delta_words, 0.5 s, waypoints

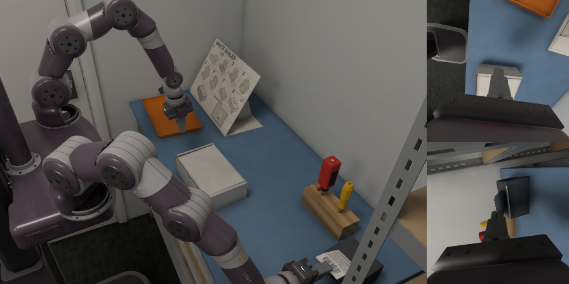R 303 835 519, 84 24 49, -20 97 -12, 0. L -106 797 1076, 11 99 5, 88 -12 46, 0. Base. Camera 956, 1 63 78, 100 -1 0

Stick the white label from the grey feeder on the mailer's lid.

R left 35 up 32 near 17 tipaway 0 close 1 L right 34 down 9 near 4 tipnear 2 tipleft 3 B500500500
